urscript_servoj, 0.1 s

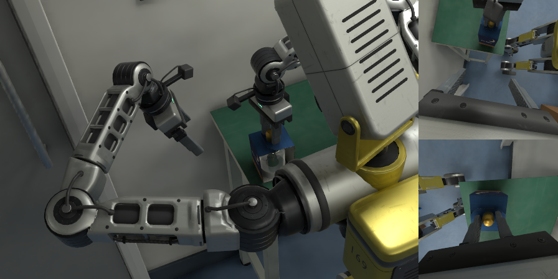R joints 114 8 -110 100 -68 71 -13, 371 28 125, 0 0 -100, 99 13 0, 32. L joints 100 69 -81 113 -60 89 -48, 371 223 224, -4 -42 -91, -100 9 0, 96. Torso joints 354. Base. Camera -425 404 1024, 68 -19 -71, -38 -92 -12
servoj([1.9881, 0.1312, -1.9263, 1.7402, -1.1902, 1.2326, -0.2309]) # right
rq_move(181) # right
servoj([1.7513, 1.2122, -1.4181, 1.9762, -1.0553, 1.5478, -0.8296]) # left
rq_move(32) # left
set_torso([0.354])
set_base([0.000, 0.000, 0.0000])

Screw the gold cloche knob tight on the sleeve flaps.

servoj([1.9518, 0.1450, -1.8857, 1.7414, -1.2274, 1.2710, -0.7037]) # right
servoj([1.7503, 1.2130, -1.4188, 1.9775, -1.0564, 1.5462, -0.8300]) # left
rq_move(30) # left
set_base([0.000, 0.000, 0.0003])
